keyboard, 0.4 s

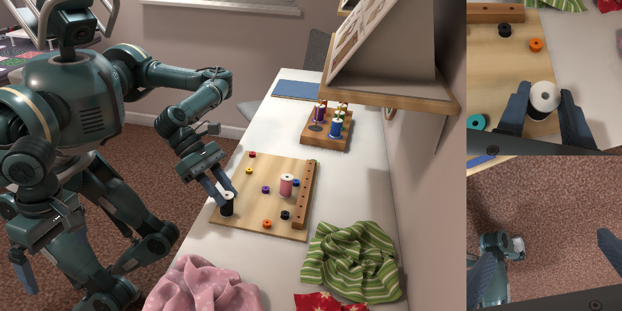R -296 511 491, 0 100 0, -37 0 -93, 110. L -3 513 698, 62 64 -45, -59 0 -81, 31. Base. Camera 571, 1 50 86, 100 -3 0

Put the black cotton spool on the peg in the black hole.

L> d8 r28 w12 x6
